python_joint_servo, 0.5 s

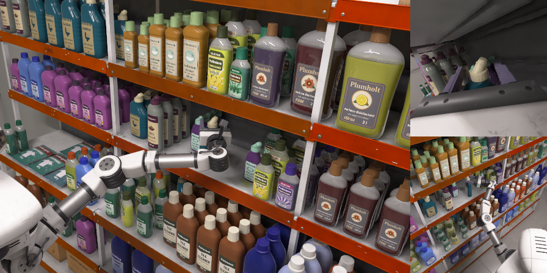R joints 1 116 98 57 165 99 -80, 944 -168 1249, 72 67 17, 69 -73 -1, 68. Torso joints 514. Base. Camera -140 -950 1829, 72 54 -43, 62 -79 4
arm.servo_j([0.009, 2.025, 1.715, 0.991, 2.880, 1.725, -1.397])
arm.gripper.move(0.068)
torso.move(0.514)
base.move(0.000, 0.000, 0.000)

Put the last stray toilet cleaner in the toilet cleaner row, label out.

arm.servo_j([0.266, 1.975, 1.884, 0.557, 2.879, 1.748, -1.338])
arm.gripper.move(0.033)
